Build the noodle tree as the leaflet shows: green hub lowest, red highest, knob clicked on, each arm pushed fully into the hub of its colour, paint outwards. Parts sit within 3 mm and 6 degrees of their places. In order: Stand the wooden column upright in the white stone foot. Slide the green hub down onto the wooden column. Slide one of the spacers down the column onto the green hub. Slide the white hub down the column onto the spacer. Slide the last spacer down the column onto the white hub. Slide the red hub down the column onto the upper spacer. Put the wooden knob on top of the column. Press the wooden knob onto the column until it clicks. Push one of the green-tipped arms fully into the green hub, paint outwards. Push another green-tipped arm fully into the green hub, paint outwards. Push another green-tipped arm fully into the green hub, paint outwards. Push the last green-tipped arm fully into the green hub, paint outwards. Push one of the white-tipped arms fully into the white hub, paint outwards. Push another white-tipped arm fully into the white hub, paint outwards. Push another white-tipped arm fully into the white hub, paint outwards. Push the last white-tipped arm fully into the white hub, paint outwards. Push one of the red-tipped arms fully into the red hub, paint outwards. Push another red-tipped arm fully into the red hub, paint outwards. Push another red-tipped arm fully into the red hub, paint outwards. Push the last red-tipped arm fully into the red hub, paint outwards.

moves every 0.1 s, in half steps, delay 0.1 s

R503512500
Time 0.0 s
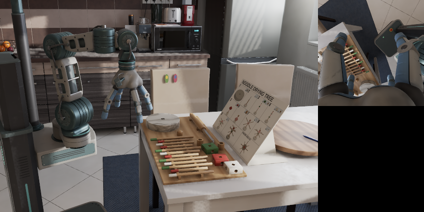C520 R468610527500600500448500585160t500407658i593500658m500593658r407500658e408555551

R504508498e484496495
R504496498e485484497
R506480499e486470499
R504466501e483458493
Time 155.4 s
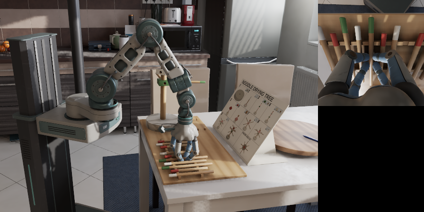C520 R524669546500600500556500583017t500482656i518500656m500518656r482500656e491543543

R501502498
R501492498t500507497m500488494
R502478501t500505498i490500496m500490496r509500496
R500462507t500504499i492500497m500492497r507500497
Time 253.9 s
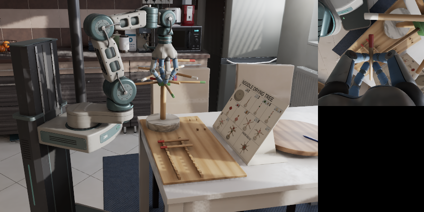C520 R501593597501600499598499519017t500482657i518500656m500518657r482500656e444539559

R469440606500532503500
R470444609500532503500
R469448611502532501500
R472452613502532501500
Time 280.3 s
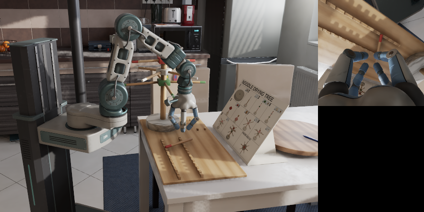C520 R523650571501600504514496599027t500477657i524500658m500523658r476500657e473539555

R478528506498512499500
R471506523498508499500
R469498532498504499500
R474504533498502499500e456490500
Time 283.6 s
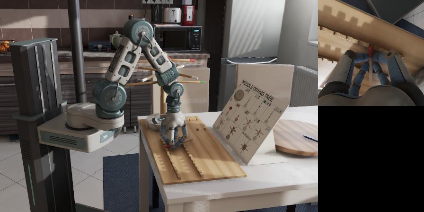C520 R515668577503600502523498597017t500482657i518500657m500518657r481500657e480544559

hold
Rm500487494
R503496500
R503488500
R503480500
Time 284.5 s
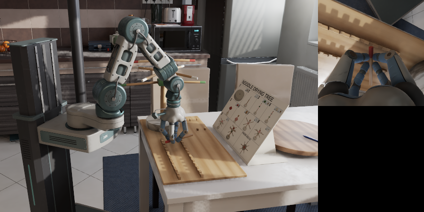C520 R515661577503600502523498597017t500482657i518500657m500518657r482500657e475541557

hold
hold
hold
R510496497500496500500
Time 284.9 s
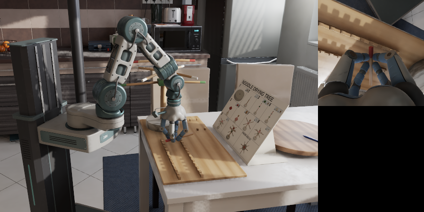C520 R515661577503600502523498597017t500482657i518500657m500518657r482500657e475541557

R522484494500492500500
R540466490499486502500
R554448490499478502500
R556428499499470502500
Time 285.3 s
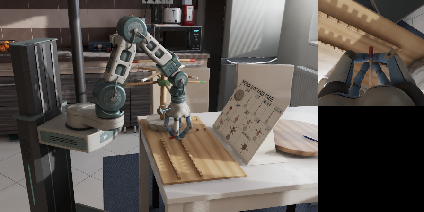C520 R522653575502600501513498599017t500482657i518500657m500518657r482500657e474541555

R547414507499466502500
R530400520497460500500
R515390531497454500500
R501386536499450502500
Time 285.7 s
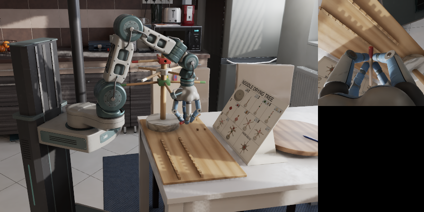C520 R528632579502600501484499599016t500482657i518500657m500518657r482500657e469539554

R493386537498448503500
R482390541498448503500
R470394548498448503500
R459400552499446502500
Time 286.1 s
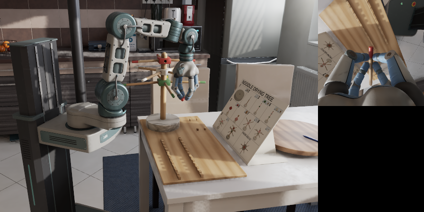C520 R524608587501600500449500586016t500482657i518500657m500518657r482500657e463537554

R453406555500448503500
R453414555500452503500
R458424554499458502500
R467448555500470503500
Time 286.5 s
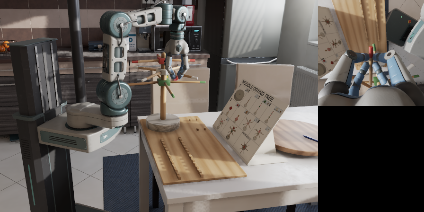C520 R514589598501600499423501563016t500482657i518500657m500518657r482500657e459536556

R476470557500482503500
R487488545500490503500
R496498529
R501502513502500501500
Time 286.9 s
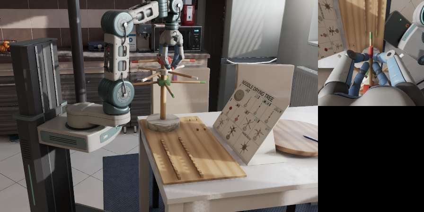C520 R510584607500600499417501556016t500482657i518500657m500518657r482500657e461536560

hold
hold
hold
hold
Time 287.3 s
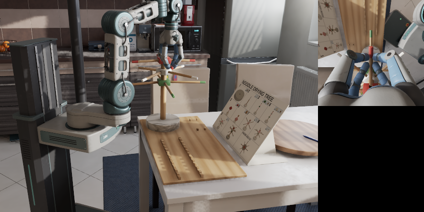C520 R510584608500600500417500556016t500482657i518500657m500518657r482500657e461536560

R504502501502498501500
R508500503502496501500
R509500504500494500500
R506500505
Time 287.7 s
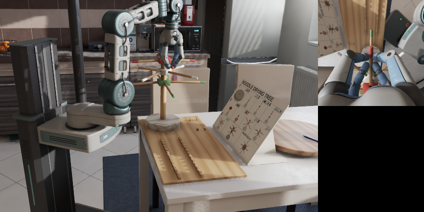C520 R511584608500600500416500554016t500482657i518500657m500518657r482500657e461537561

R504502505
R501502508
R502502511
R502502511
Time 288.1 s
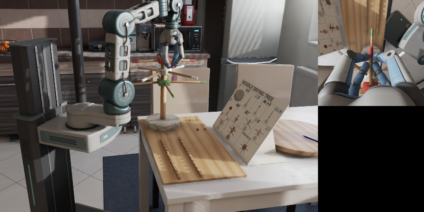C520 R510584610501600500416501554016t500482657i518500657m500518657r482500657e462537562

R500502510
R500502510
R501502513
R501502513i486499492m500487493r513499493
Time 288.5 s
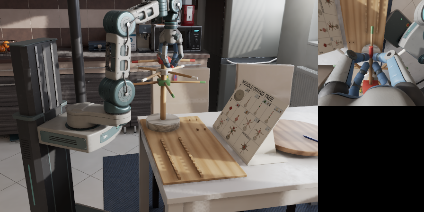C520 R510584612501600500416501554016t500482657i518500657m500518657r482500657e462537563

R502502511i486499492r513499493
R502502511i486499492r513499493
R501502508i486499493r513499493
Ri486499493r513499493
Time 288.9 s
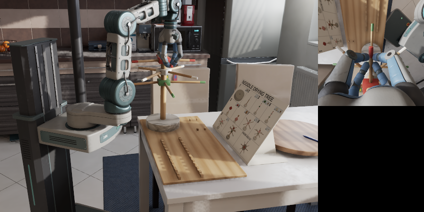C520 R509584615501600500416501554016t500482657i518500657m500518657r482500656e463537564

Ri486499493r513499493
Ri486499493r513499493
Ri486499493r513499493
Rt500504498i493499497m500493497r507499497
Rt500500501i500500499m500501500r500500501
Rt500498500i502500500m500502500r498500500
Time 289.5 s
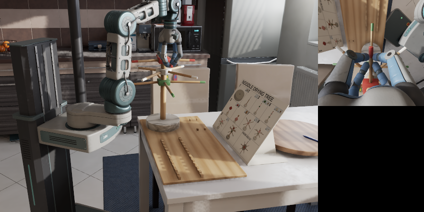C520 R509584615501600500416501554018t500481657i519500657m500518657r481500657e463537564

Rt500496500i504500500m500504500r496500500
Rt500489499i511500500m500511500r489500499
Rt500479500i525500500m500526500r474500500
Rt500475500i525500500m500526500r475500500
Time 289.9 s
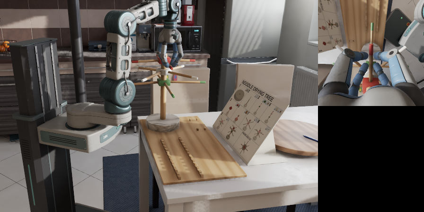C520 R509584615501600500416501554041t500470657i530500657m500530657r470500657e463537564

Rt500483500i517500500m500518500r483500500
Rt500492500r493500500
Rm500502500
R504496501
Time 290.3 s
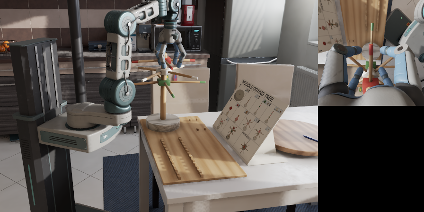C520 R509584615501600500416501554075t500453657i547500657m500547657r453500657e463537564

R503486500
R504472498
R505458494
R507460483
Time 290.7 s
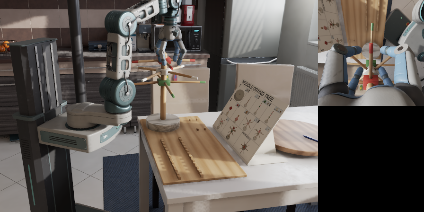C520 R510578614501600500416501554075t500453657i547500657m500547657r453500657e464537565

R509476467
R513496442499502502500
R517510419
R522520402
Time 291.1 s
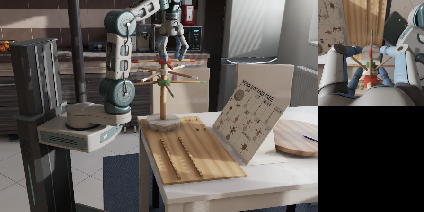C520 R512575603500600500416500554075t500453657i547500657m500547657r453500657e462537561

R523524391500502500500
R524524386
R522524385500502500500
R522526392
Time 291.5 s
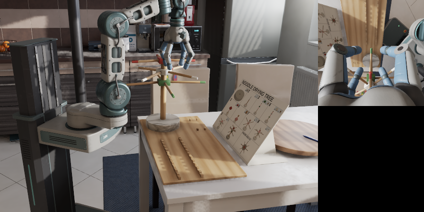C520 R516580579500600500417500555075t500453657i547500657m500547657r453500657e456536551

R521522404
R517518426500502500500
R512512449
R507508473
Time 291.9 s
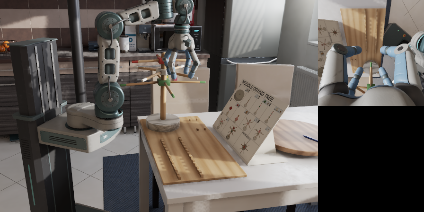C520 R519583563500600500417500556075t500453657i547500657m500547657r453500657e454536546

R505504489
hold
hold
hold
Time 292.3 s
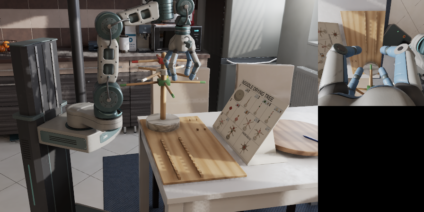C520 R519584562500600500417500556075t500453657i547500657m500547657r453500657e454536546

hold
hold
hold
hold
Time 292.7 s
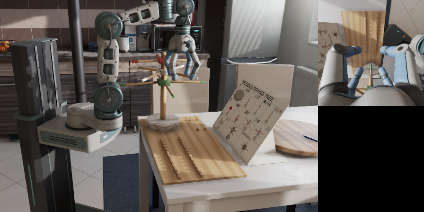C520 R519584562500600500417500556075t500453657i547500657m500547657r453500657e454536546

hold
hold
hold
hold
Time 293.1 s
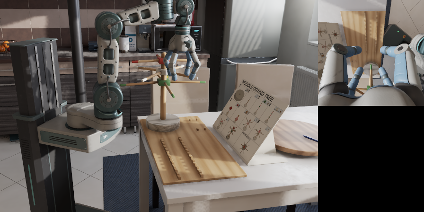C520 R519584562500600500417500556075t500453657i547500657m500547657r453500657e454536546

done
